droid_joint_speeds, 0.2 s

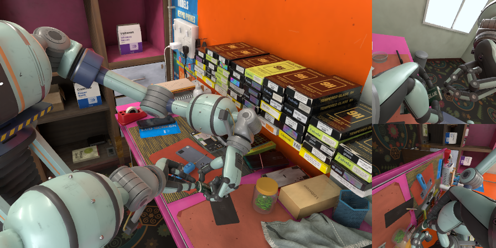R joints 90 26 -110 102 104 -12 -99, 529 99 189, 67 53 -51, -69 71 -16, 0, tips 15 38 124, 24 52 126, 7 49 125, -10 42 57. L joints 53 23 -36 60 95 -95 -13, 554 116 160, -68 -34 -65, -54 83 13, 18, tips 16 -23 107, 17 -69 108, 6 -43 70, -10 -41 63. Torso joints 415. Camera 687 -360 671, -29 79 -53, 94 34 0

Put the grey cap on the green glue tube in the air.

[-0.48, 0.22, 0.20, 0.08, 0.38, 0.77, 0.25, 1.00, -0.001, -0.014, 0.005, 0.004, 0.008, 0.002, -0.003, 0.007, 0.002, 0.000, 0.005, -0.005, 0.00, 0.00, 0.00, 0.00, 0.00, 0.00, 0.00, 0.84, 0.000, 0.000, 0.000, 0.000, 0.000, 0.000, 0.000, 0.000, 0.000, 0.000, 0.000, 0.000, 0.004]
